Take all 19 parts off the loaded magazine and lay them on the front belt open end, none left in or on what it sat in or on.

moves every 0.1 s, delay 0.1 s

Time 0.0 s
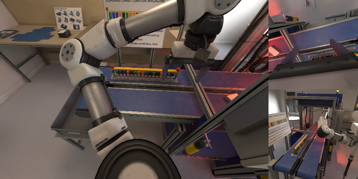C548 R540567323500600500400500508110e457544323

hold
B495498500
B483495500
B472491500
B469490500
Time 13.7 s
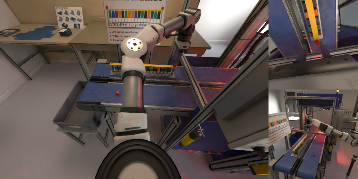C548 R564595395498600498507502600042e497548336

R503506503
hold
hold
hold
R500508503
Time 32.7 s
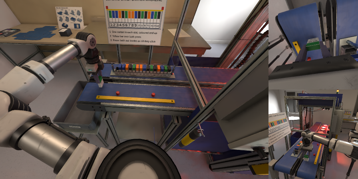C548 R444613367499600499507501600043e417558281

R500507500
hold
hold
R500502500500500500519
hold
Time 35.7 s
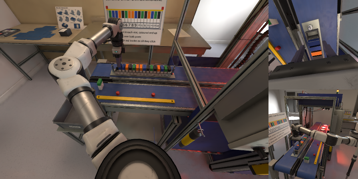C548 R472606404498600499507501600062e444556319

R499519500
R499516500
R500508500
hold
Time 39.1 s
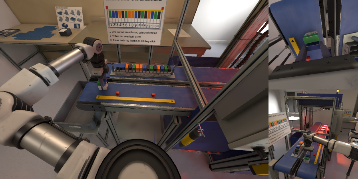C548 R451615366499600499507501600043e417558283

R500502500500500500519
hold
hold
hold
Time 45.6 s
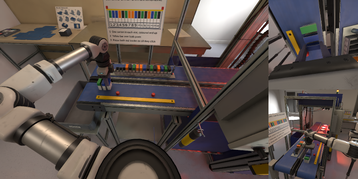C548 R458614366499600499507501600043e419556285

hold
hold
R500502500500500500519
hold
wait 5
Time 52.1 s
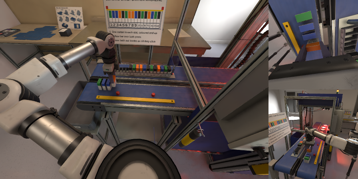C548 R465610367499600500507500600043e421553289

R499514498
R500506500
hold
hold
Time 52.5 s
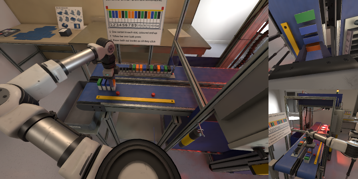C548 R464615365499600499507501600043e420556287

R500501500500500500519
hold
hold
hold
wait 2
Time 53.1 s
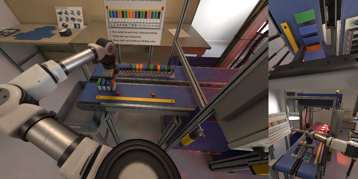C548 R465616365499600499507501600062e420556287

R500494500
R500483500
R502474503
R507471509
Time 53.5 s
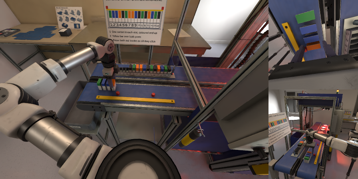C548 R464613365499600499507501600062e420555287

R514476519
R521485530e519497532
R526493537
R527498539
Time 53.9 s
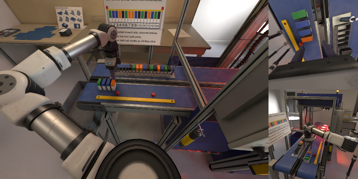C548 R471602375499600499507501600062e429551300

R528498539
R528499539
R527501538
R525503536
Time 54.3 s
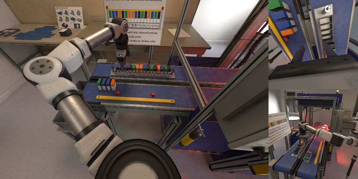C548 R483602392499600499507502600062e442551315

R520507529
R512512518
R505511508
R501506502
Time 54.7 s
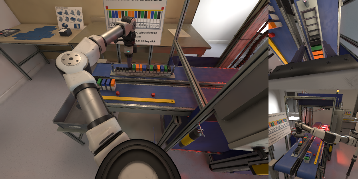C548 R490605402499600498507502600062e450554322

hold
hold
hold
R500508500
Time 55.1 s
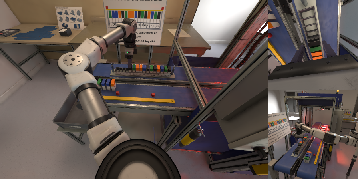C548 R491606402499600499507501600062e450554322

R500516500
R499518500
R499515500
R500509500
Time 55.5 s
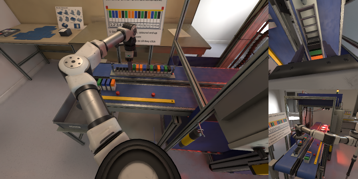C548 R490612402499600499507501600062e449557323

hold
hold
R500500500500500500477
hold
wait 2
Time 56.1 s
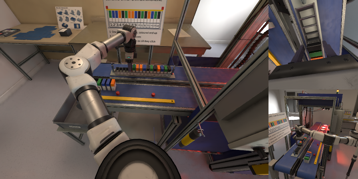C548 R490614402499600499507501600055e449558323

hold
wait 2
R500500499500500500494
hold
hold
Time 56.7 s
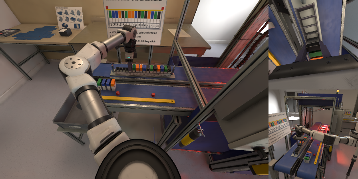C548 R490614402499600500507501600043e449558323

R500492499
R500483499
R500474499
R500471497
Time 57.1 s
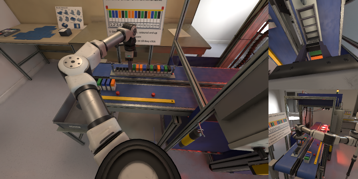C548 R490610402499600499507501600043e449556322

R494475487
R486483474
R480494463
R478503457e464500466
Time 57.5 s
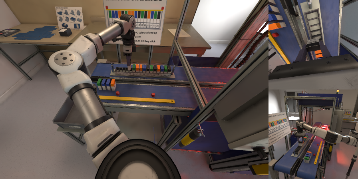C548 R488600397498600500507500600043e445550317

R477508455
R476510455
R477514456
R479520460499500500500
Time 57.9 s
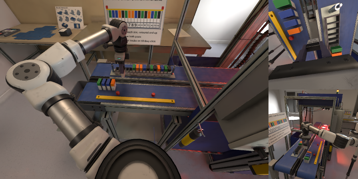C548 R478602378499600500507500600043e430550302

R486525472
R492526484
R497521493
R499514498
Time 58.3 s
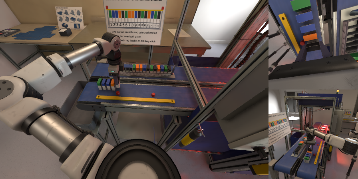C548 R472613365499600499507501600043e422554290

R499507500
hold
hold
R500501500500500500519
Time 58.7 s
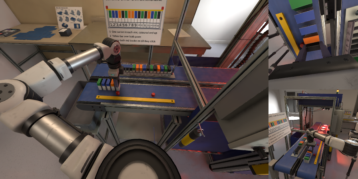C548 R471615365499600499507501600043e422555290

hold
hold
hold
hold
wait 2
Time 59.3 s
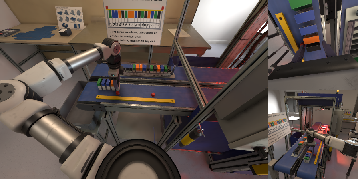C548 R471615365499600499507501600062e422555290

hold
R500494500
R500483500
R502474503
R506471509
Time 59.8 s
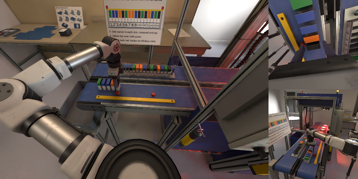C548 R472612365499600499507501600062e422553290

R513477519
R521485530e520497532
R526493536
R527497539
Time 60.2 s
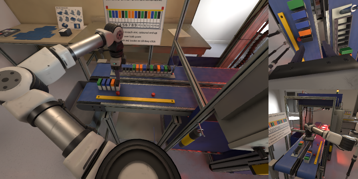C548 R477602373499600499507501600062e428550298

R526499539
R526499539
R526501538
R525503536
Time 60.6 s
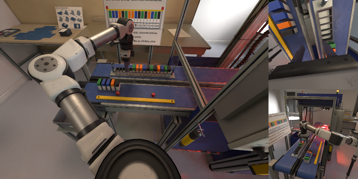C548 R488602389499600499507502600062e441550314

R520507529
R511512518
R504511508
R501506503
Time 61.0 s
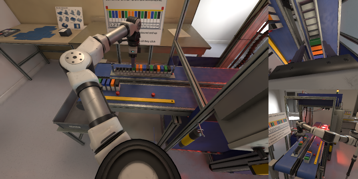C548 R496605402499600499507502600062e452554324

hold
hold
hold
R500508500
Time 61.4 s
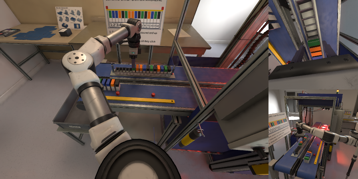C548 R497606402498600499507501600062e453554324

R500516500
R500518500
R500515500500499500500
R500509500
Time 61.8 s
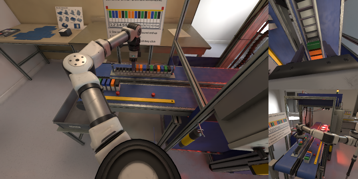C548 R497612402499600499507501600062e452556324

hold
hold
R500500500500500500477
hold
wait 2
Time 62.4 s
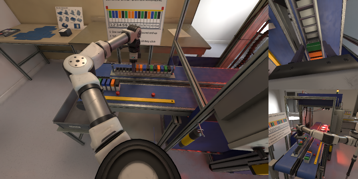C548 R497614402499600499506501600058e451557324

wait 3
R500500500500500500494
hold
hold
R500492499
R500483499
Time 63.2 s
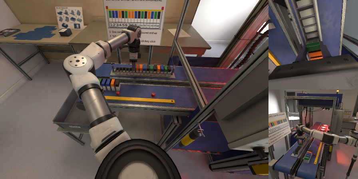C548 R497614402499600499506501600043e451557324

R500474500
R499471498
R494475486
R487484473
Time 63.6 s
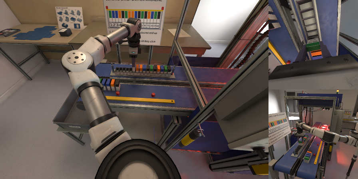C548 R497604402499600499506501600043e453553324

R481494463
R478503457499501500500e463501468
R478508455e464502465
R478510455e467500463
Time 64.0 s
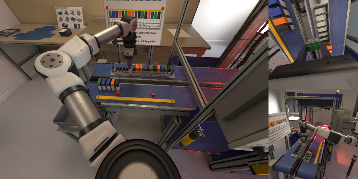C548 R489600387499600500506500600043e440549312

R479514456e469503463
R480520460
R486525472
R492526484
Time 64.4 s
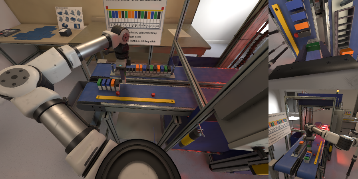C548 R480606369499600500507500600043e427551297

R497521493
R499514497
R500507500
hold
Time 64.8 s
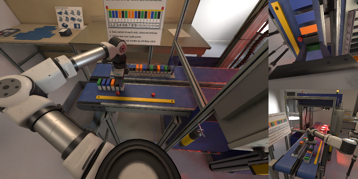C548 R478615365499600499507501600043e424554293

R500501500
hold
R500501500500500500519
hold
hold
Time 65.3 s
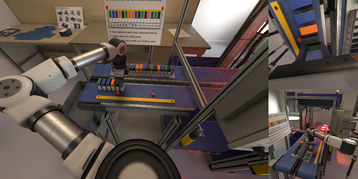C548 R478615365499600499507501600043e423555294

hold
hold
hold
R500498500
R500489500
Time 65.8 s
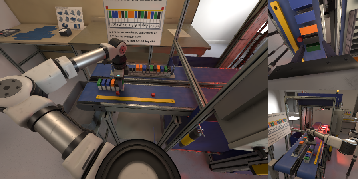C548 R478616365499600499507501600062e424554294

R501478501
R504472506
R509473513
R516480525
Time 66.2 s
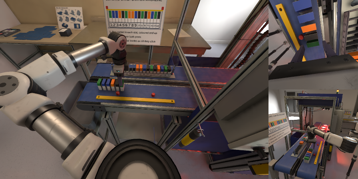C548 R480606366499600499507501600062e426550296

R522489534
R526495538
R526498539
R526499539
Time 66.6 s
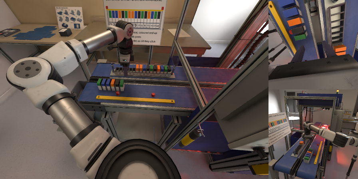C548 R489602381499600498507502600062e438549310

R526500539
R525502538
R522505534
R515510523
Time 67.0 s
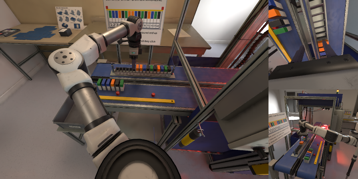C548 R498602395499600498507502600062e450550321

R507513512501499500500
R502509505
R500503502501500499500
hold
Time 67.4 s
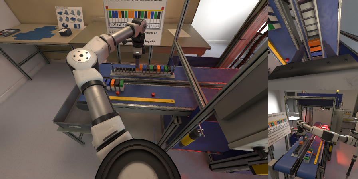C548 R503606402498600498506502600062e456553326

hold
R500508500e498507501
R500516500
R499519500
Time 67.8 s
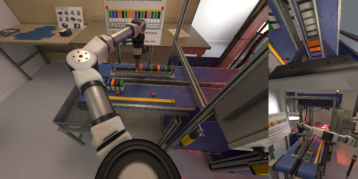C548 R503607402499600499506501600062e455554326

R499515500
R500508500
R500503500
hold
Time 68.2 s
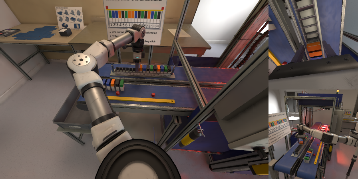C548 R503613402499600499506501600062e454557326

R500500500500500500477
hold
hold
hold
hold
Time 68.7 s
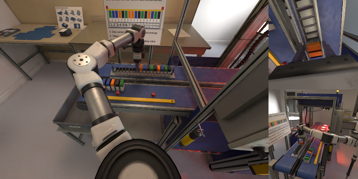C548 R503613402499600499506501600052e454557326

hold
hold
hold
R500500500500500500494
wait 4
R500492500
R500484499
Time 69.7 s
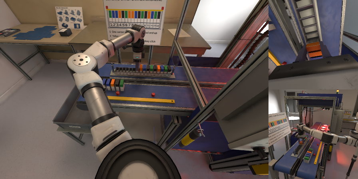C548 R503613402499600499506501600043e454557326

R500475499
R499471497
R494474486
R488484474
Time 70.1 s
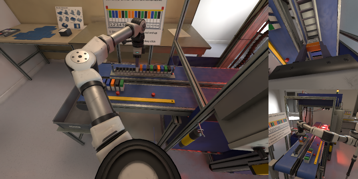C548 R502602401499600499506501600043e453551324

R483494463
R479503457499500501500
R478508454
R479510454499501500500
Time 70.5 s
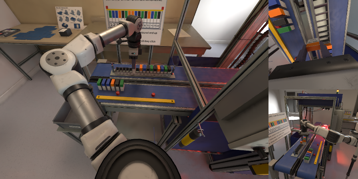C548 R496600387499600500506500600043e443548314

R480515456e468506466
R482520460e472510469
R487524472
R493525484
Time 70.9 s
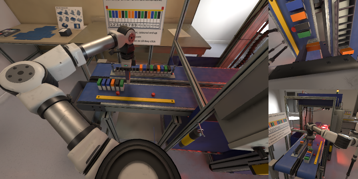C548 R487606368499600500507500600043e429550300

R497521494
R499514498
R500507500
hold
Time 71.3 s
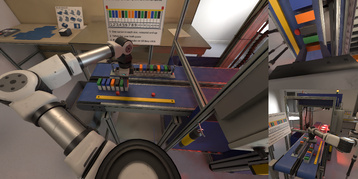C548 R485614364499600499507501600043e426553297

hold
R499502500500500500519
hold
hold
hold
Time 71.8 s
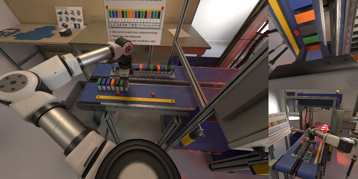C548 R485615364499600499507501600047e426554297

hold
hold
R500493500
R500482500
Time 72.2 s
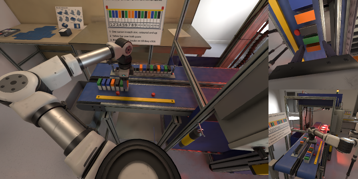C548 R485615364499600499507501600062e426554297

R504474505
R510470513
R517475526
R524485538
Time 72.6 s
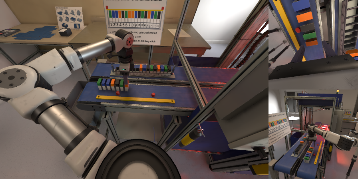C548 R488604368499600499507501600062e431548301

R528494545
R530498547
R530500547501499500500
R530502546
